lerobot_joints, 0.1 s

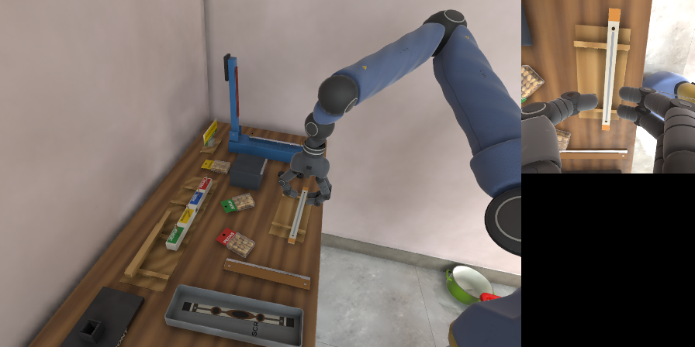R joints 24 116 -25 135 -73 17 -27, 397 -591 86, 1 0 -100, -89 46 -1, 28, tips 0 -26 159, 15 24 160, -15 24 160. Torso joints 513. Base. Camera 683 -1 679, -19 -76 -62, -98 18 7
{"j1.pos": 24.3, "j2.pos": 116.4, "j3.pos": -25.4, "j4.pos": 134.8, "j5.pos": -73.2, "j6.pos": 16.9, "j7.pos": -26.6, "grip.pos": 18, "thumb_x.pos": 0.0, "thumb_y.pos": -26.2, "thumb_z.pos": 158.5, "index_x.pos": 15.2, "index_y.pos": 24.5, "index_z.pos": 160.2, "middle_x.pos": -15.2, "middle_y.pos": 24.3, "middle_z.pos": 160.3, "t1.pos": 512.9, "forward.pos": 0.0, "left.pos": 0.0, "turn_left.pos": 0.0}

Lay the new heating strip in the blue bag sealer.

{"j1.pos": 24.4, "j2.pos": 118.9, "j3.pos": -31.2, "j4.pos": 134.4, "j5.pos": -68.3, "j6.pos": 15.3, "j7.pos": -29.6, "grip.pos": 18, "thumb_x.pos": 0.0, "thumb_y.pos": -26.3, "thumb_z.pos": 158.5, "index_x.pos": 15.2, "index_y.pos": 24.6, "index_z.pos": 160.2, "middle_x.pos": -15.2, "middle_y.pos": 24.3, "middle_z.pos": 160.2, "t1.pos": 512.7, "forward.pos": 0.0, "left.pos": 0.0, "turn_left.pos": 0.0}
